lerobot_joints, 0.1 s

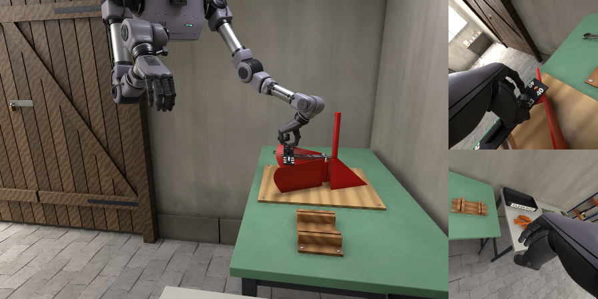R joints 8 5 124 4 -94 3, 474 -290 395, 0 0 -100, 100 0 0, 27, tips 15 26 125, 22 68 126, 5 68 125, -13 68 121, -33 69 109. L joints 29 8 42 17 -107 -165, 398 342 127, 0 0 -100, 93 37 0, 5, tips 15 -32 108, 22 -59 110, 5 -45 62, -12 -43 56, -28 -40 51. Torso joints 733. Base. Camera 1238 -679 516, -75 59 -29, 62 78 -3
{"right_j1.pos": 7.7, "right_j2.pos": 5.4, "right_j3.pos": 123.7, "right_j4.pos": 4.4, "right_j5.pos": -94.4, "right_j6.pos": 2.9, "right_grip.pos": 28, "right_thumb_x.pos": 14.6, "right_thumb_y.pos": 25.8, "right_thumb_z.pos": 124.7, "right_index_x.pos": 22.3, "right_index_y.pos": 67.6, "right_index_z.pos": 125.6, "right_middle_x.pos": 5.0, "right_middle_y.pos": 67.9, "right_middle_z.pos": 125.5, "right_ring_x.pos": -12.7, "right_ring_y.pos": 68.4, "right_ring_z.pos": 121.4, "right_little_x.pos": -32.6, "right_little_y.pos": 68.5, "right_little_z.pos": 108.9, "left_j1.pos": 28.7, "left_j2.pos": 8.1, "left_j3.pos": 42.4, "left_j4.pos": 17.5, "left_j5.pos": -107.5, "left_j6.pos": -164.5, "left_grip.pos": 5, "left_thumb_x.pos": 14.9, "left_thumb_y.pos": -32.1, "left_thumb_z.pos": 107.6, "left_index_x.pos": 22.0, "left_index_y.pos": -59.1, "left_index_z.pos": 110.1, "left_middle_x.pos": 5.0, "left_middle_y.pos": -45.1, "left_middle_z.pos": 62.3, "left_ring_x.pos": -11.8, "left_ring_y.pos": -43.1, "left_ring_z.pos": 55.6, "left_little_x.pos": -27.6, "left_little_y.pos": -39.6, "left_little_z.pos": 51.0, "t1.pos": 732.6, "forward.pos": 0.0, "left.pos": 0.0, "turn_left.pos": 0.0}

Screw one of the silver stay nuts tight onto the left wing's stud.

{"right_j1.pos": 7.7, "right_j2.pos": 5.3, "right_j3.pos": 123.7, "right_j4.pos": 4.4, "right_j5.pos": -94.4, "right_j6.pos": 2.9, "right_grip.pos": 29, "right_thumb_x.pos": 14.8, "right_thumb_y.pos": 25.8, "right_thumb_z.pos": 124.7, "right_index_x.pos": 22.6, "right_index_y.pos": 68.2, "right_index_z.pos": 125.6, "right_middle_x.pos": 5.0, "right_middle_y.pos": 67.9, "right_middle_z.pos": 125.5, "right_ring_x.pos": -13.0, "right_ring_y.pos": 68.6, "right_ring_z.pos": 121.9, "right_little_x.pos": -32.8, "right_little_y.pos": 68.1, "right_little_z.pos": 108.9, "left_j1.pos": 27.7, "left_j2.pos": 10.6, "left_j3.pos": 44.6, "left_j4.pos": 26.0, "left_j5.pos": -106.4, "left_j6.pos": -153.5, "left_grip.pos": 7, "left_thumb_x.pos": 14.9, "left_thumb_y.pos": -30.6, "left_thumb_z.pos": 108.3, "left_index_x.pos": 21.9, "left_index_y.pos": -59.6, "left_index_z.pos": 109.7, "left_middle_x.pos": 5.0, "left_middle_y.pos": -45.1, "left_middle_z.pos": 62.2, "left_ring_x.pos": -11.6, "left_ring_y.pos": -43.2, "left_ring_z.pos": 55.6, "left_little_x.pos": -27.4, "left_little_y.pos": -39.6, "left_little_z.pos": 50.9, "t1.pos": 732.5, "forward.pos": 0.1, "left.pos": -0.1, "turn_left.pos": 0.0}
